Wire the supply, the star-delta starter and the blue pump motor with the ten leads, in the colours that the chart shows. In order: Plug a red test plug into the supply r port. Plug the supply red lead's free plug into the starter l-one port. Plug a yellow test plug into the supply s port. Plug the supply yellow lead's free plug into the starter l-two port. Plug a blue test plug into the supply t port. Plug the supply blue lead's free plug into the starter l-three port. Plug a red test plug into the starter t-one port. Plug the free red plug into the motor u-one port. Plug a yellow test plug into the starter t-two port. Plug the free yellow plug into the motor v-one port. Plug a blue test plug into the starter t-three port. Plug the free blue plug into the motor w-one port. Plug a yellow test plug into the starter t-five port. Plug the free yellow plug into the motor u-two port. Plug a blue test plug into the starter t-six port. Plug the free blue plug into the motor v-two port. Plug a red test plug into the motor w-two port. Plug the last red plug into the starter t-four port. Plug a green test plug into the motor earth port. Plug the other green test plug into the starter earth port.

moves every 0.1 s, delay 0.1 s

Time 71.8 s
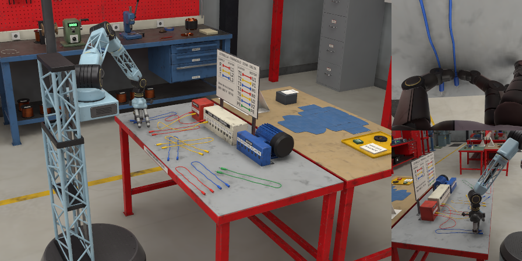C522 R407798999495600493538496408004t500484658i530624657m500511660r470625656e365638985

Rt500501499m500497498r500499501
Rt500503498i500498502m500493496r500495504
Rt500504498i500496503m500492496r500493506
R500498500i500495505m500492496r500493506
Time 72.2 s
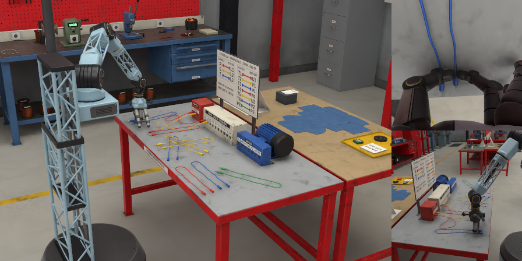C522 R407798999495600493538495408001t500485658i530624657m500509660r470624658e365638985

R500493500t500505498i500494505m500492496r500492506
R500485500t500506497i500493505m500491495r500492506
R500477500i500492506m500491495r500492505
R500476499t500507496i500492505m500490494r500492505
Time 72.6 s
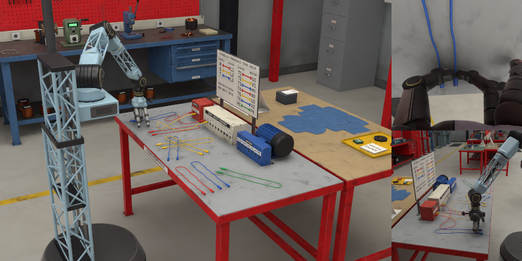C522 R407795999495600493538495408000t500485658i530617663m500508660r470614665e364636984

R500482499i500493505m500489494r500492505
R500490500t500508496i500492505r500492505
R501495501i500493504m500488493r500493504
Rt500509495i500492505m500487492r500494503
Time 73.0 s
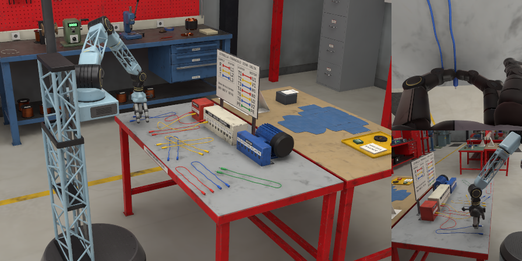C522 R407787999495600493538495408000t500485658i530608669m500507660r470605671e363630982

Ri500492504r500495503
Ri500493504r500495502
R502498499499497500500t500507496m500489494
R506496499499491499500t500505497i500501500m500492496r500501499
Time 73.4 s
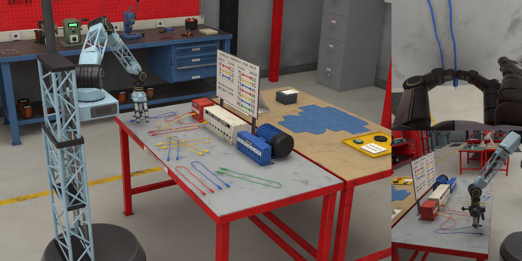C522 R407787999495600493538495408000t500486658i530599674m500507660r470598675e363630982

R512493498499483499500t500504498i500506497m500495497r500507497
R519489497499473498500i500507496r500509496
R525488496498466497500i500507496m500494497r500508496
R528489495498462496500
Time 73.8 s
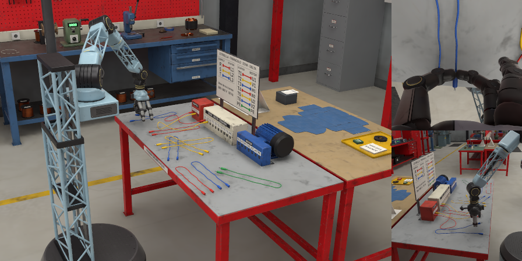C522 R412784999499600491560493420000t500486658i530602673m500507660r470602673e365628981

R530491496499460496500t500504498m500493496
R532493495499460496500t500505497m500492495
R532496494500460496500m500491495r500499500
R532497494501460496500t500506497i500499501r500498501
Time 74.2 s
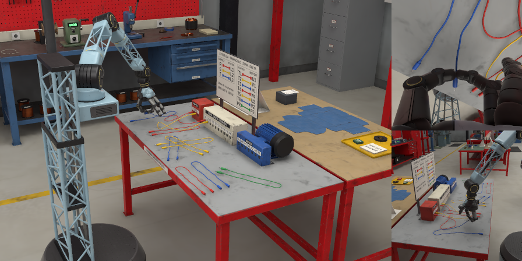C522 R425780999510599491594488467000t500486658i530606671m500507660r470607670e372624979

R533498494502460496500i500498501m500490494r500497501
R533498493502460496500t500507496i500496502m500489493r500497502
R532498494503461497500
R530499494503464498500i500496502m500488492r500496502
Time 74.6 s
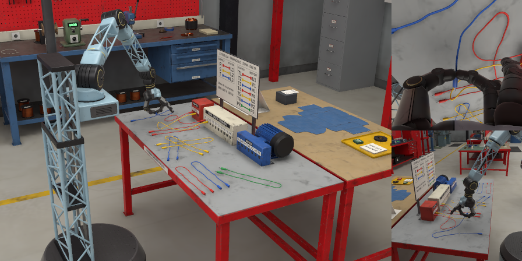C522 R439780999518598502595482526000t500486658i530604672m500507660r470604672e386618975

R529498494503467498500t500508495i500496502m500487492r500495502
R527498495503469498500i500495503r500495502
R525499495503471499500i500495502r500496502
R525499495503472500500e553499473
